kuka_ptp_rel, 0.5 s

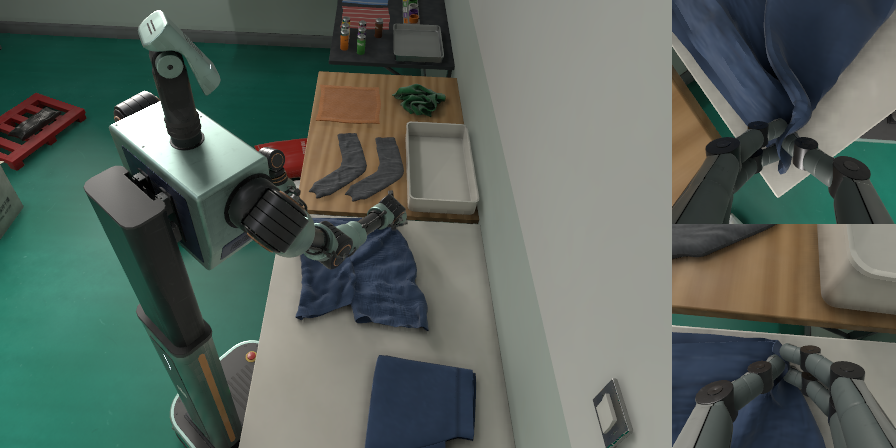R joints 30 -7 45 12 -43 38, 672 -112 33, 51 25 -82, 68 -71 20, 0, tips 0 -8 146, 12 5 147, -12 6 147. L joints 4 0 86 21 -87 0, 449 152 30, 4 -36 -93, -100 -1 -4, 0, tips 0 6 145, 12 -5 148, -12 -7 144. Torso joints 832. Base. Camera -333 -776 1336, 49 46 -74, 69 -72 1

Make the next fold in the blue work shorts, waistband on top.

R: PTP_REL {A1 0.06, A2 0.01, A3 -0.11, A4 0.02, A5 0.04, A6 -0.01}
R: GRIP(25.7)
R: SET_thumb({thumb_x 0.0, thumb_y -47.0, thumb_z 20.2})
R: SET_index({index_x 0.0, index_y 41.4, index_z 14.1})
R: SET_middle({middle_x 0.0, middle_y 41.4, middle_z 14.1})
L: PTP_REL {A1 0.03, A2 0.00, A3 -0.05, A4 0.00, A5 0.01, A6 0.00}
